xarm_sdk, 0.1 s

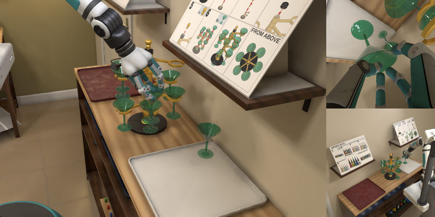R 668 -252 1143, 56 -10 -82, 81 -13 57, 13, tips 0 -7 145, 45 -16 147, 11 15 147, -11 15 147, -46 -15 147. Base. Camera 465 -1159 1587, 22 85 -49, 97 -23 4
arm.set_servo_cartesian([668.3, -252.4, 1142.7, 145.1, 0.2, 80.5])
arm.set_gripper_position(71)
arm.move_thumb(0.0, -6.5, 145.1)
arm.move_index(44.5, -16.4, 147.0)
arm.move_middle(10.7, 15.4, 147.0)
arm.move_ring(-10.9, 14.9, 146.9)
arm.move_little(-45.9, -14.5, 147.1)
base.move(0.0, 0.0, 0.0)

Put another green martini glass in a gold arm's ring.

arm.set_servo_cartesian([655.3, -237.4, 1186.8, 145.7, 0.0, 77.5])
arm.set_gripper_position(68)
arm.move_index(38.4, -15.4, 146.0)
arm.move_middle(11.3, 16.0, 147.5)
arm.move_ring(-11.5, 15.6, 147.4)
arm.move_little(-40.6, -14.0, 146.2)
base.move(0.0, -0.2, 0.0)
